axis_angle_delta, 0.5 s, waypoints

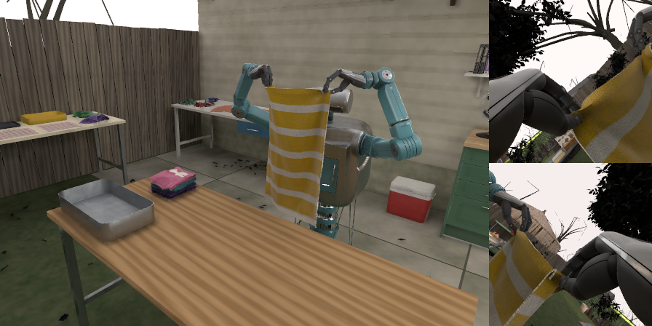R 444 -143 1425, 41 65 -64, 34 54 77, 1, tips 17 42 122, 20 58 125, 4 57 124. L 442 138 1424, 60 -47 -65, -51 41 -76, 0, tips 17 -42 123, 22 -57 126, 4 -56 125. Base. Camera 1603 689 1576, -72 -60 -34, -64 77 2

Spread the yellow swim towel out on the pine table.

right position: -4.3 0.0 -0.8; rotation: -0.33 0.20 0.92 3.7; gripper: 0.0; thumb: 0.0 0.8 -0.3; index: 0.0 -0.9 -0.3; middle: 0.0 -0.3 -0.1
left position: -4.3 0.1 -0.7; rotation: 0.10 0.16 -0.98 5.2; thumb: 0.0 -1.0 -0.4; index: -0.1 1.0 -0.4; middle: 0.0 0.4 -0.2
base: 0.0 0.0 0.0
